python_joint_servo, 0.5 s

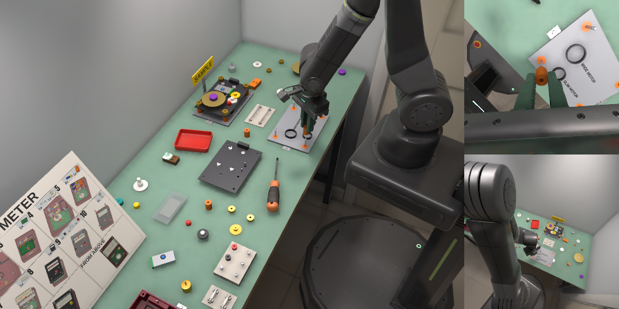R joints -29 30 127 0 23 -38, 325 71 97, 0 0 -100, 92 -40 0, 17. Torso joints 492. Base. Camera -84 888 947, 45 -51 -73, -79 -61 -5
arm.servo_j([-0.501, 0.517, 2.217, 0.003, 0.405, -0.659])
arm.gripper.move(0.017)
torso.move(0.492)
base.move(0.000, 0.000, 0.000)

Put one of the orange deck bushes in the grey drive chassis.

arm.servo_j([-0.496, 0.606, 2.228, 0.003, 0.306, -0.664])
arm.gripper.move(0.011)
